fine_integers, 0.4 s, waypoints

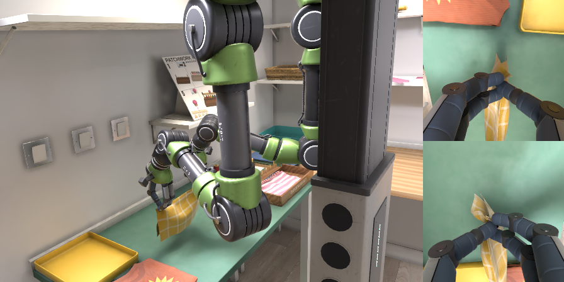R 440 -77 178, 1 0 -100, -100 -1 -1, 0, tips 0 -5 140, 12 6 142, -12 -1 146. L 429 107 180, 0 0 -100, 100 1 0, 0, tips 0 13 141, 12 4 143, -12 6 143. Base. Camera -315 775 670, 60 -75 -28, -79 -61 -6
43963,-7700,17826,-22327,22030,-68,0,0,-462,14037,1152,642,14210,-1151,-73,14554,42943,10710,17965,22084,22269,-10,0,0,1253,14074,1152,401,14279,-1151,636,14278,0,0,0

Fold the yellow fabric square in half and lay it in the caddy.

38988,-7812,18246,-22232,22151,38,0,0,2007,12354,1151,-857,13447,-1151,-2839,12719,37874,10644,18266,22171,22361,27,0,0,-1245,12617,1151,2426,12913,-1151,2667,12854,40,44,0
